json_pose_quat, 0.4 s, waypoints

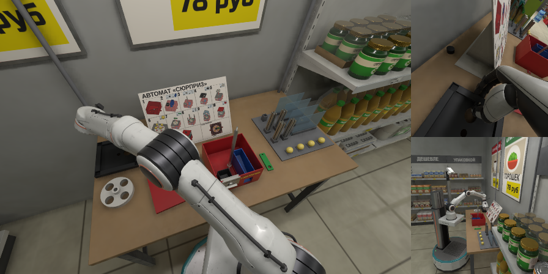R 451 612 24, 3 29 -96, 49 -84 -24, 29, tips 21 42 177, 34 93 178, 9 93 178, -14 57 88, -30 57 80. Base. Camera 16 174 722, 63 12 -77, 19 -98 0
{"arm": {"position": [0.451, 0.612, 0.024], "rotation": [0.138, -0.958, -0.246, -0.052], "gripper": 0.029, "thumb": [0.021, 0.042, 0.177], "index": [0.034, 0.093, 0.178], "middle": [0.009, 0.093, 0.178], "ring": [-0.014, 0.057, 0.088], "little": [-0.030, 0.057, 0.080]}, "base": [0.000, 0.000, 0.000]}

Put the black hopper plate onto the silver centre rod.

{"arm": {"position": [0.451, 0.612, 0.026], "rotation": [0.142, -0.958, -0.243, -0.050], "gripper": 0.015, "thumb": [0.023, 0.062, 0.172], "index": [0.033, 0.085, 0.176], "middle": [0.008, 0.084, 0.175], "ring": [-0.015, 0.058, 0.083], "little": [-0.030, 0.058, 0.075]}}
